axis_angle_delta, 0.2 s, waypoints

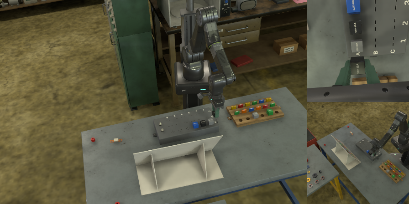R 576 92 120, 0 1 -100, -97 -24 -1, 27. Base. Camera 1976 -102 1406, -76 -8 -64, -2 100 -9

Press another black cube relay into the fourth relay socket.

position: 1.3 -5.4 0.0; rotation: -0.99 -0.13 -0.09 0.3; gripper: 0.0
base: 0.0 0.0 0.0
